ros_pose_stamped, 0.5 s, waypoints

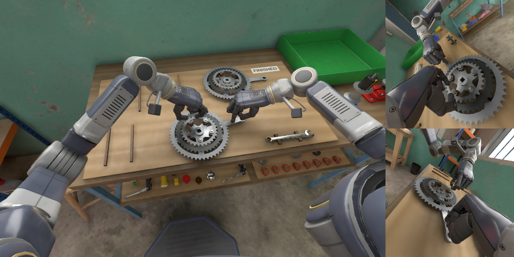R 454 -212 31, -1 35 -94, 22 92 34, 0, tips 21 44 81, 17 47 124, 6 44 74, -10 40 66, -23 39 60. L 464 -63 54, 0 -7 -100, 3 100 -7, 11, tips 17 -28 107, 17 -65 108, 7 -43 74, -10 -40 66, -21 -39 59. Base. Camera 100 -12 537, 55 -8 -83, -15 -99 0
right_pose: {position: {x: 0.4544, y: -0.2124, z: 0.0311}, orientation: {x: -0.108, y: -0.978, z: -0.174, w: 0.025}}
right_gripper: {position: 0.0000}
right_thumb: {thumb_x: 0.0210, thumb_y: 0.0438, thumb_z: 0.0806}
right_index: {index_x: 0.0174, index_y: 0.0465, index_z: 0.1240}
right_middle: {middle_x: 0.0062, middle_y: 0.0437, middle_z: 0.0743}
right_ring: {ring_x: -0.0104, ring_y: 0.0402, ring_z: 0.0665}
right_little: {little_x: -0.0226, little_y: 0.0390, little_z: 0.0601}
left_pose: {position: {x: 0.4641, y: -0.0626, z: 0.0539}, orientation: {x: 0.015, y: 0.999, z: -0.034, w: 0.000}}
left_gripper: {position: 0.0113}
left_thumb: {thumb_x: 0.0166, thumb_y: -0.0280, thumb_z: 0.1068}
left_index: {index_x: 0.0174, index_y: -0.0652, index_z: 0.1078}
left_middle: {middle_x: 0.0067, middle_y: -0.0434, middle_z: 0.0739}
left_ring: {ring_x: -0.0099, ring_y: -0.0401, ring_z: 0.0663}
left_little: {little_x: -0.0210, little_y: -0.0392, little_z: 0.0595}
base: {forward: 0.0000, left: 0.0000, turn_left: 0.000}

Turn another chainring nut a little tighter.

right_pose: {position: {x: 0.4559, y: -0.2102, z: 0.0203}, orientation: {x: -0.109, y: -0.979, z: -0.170, w: 0.025}}
right_thumb: {thumb_x: 0.0210, thumb_y: 0.0439, thumb_z: 0.0807}
right_index: {index_x: 0.0134, index_y: 0.0628, index_z: 0.1279}
right_middle: {middle_x: 0.0062, middle_y: 0.0437, middle_z: 0.0747}
right_ring: {ring_x: -0.0104, ring_y: 0.0399, ring_z: 0.0665}
right_little: {little_x: -0.0223, little_y: 0.0390, little_z: 0.0604}
left_pose: {position: {x: 0.4591, y: -0.0930, z: 0.0579}, orientation: {x: -0.376, y: 0.926, z: -0.028, w: 0.014}}
left_gripper: {position: 0.0109}
left_thumb: {thumb_x: 0.0171, thumb_y: -0.0285, thumb_z: 0.1068}
left_index: {index_x: 0.0173, index_y: -0.0655, index_z: 0.1076}
left_middle: {middle_x: 0.0066, middle_y: -0.0435, middle_z: 0.0741}
left_ring: {ring_x: -0.0100, ring_y: -0.0402, ring_z: 0.0656}
left_little: {little_x: -0.0207, little_y: -0.0392, little_z: 0.0597}
base: {forward: 0.0001, left: 0.0000, turn_left: 0.000}
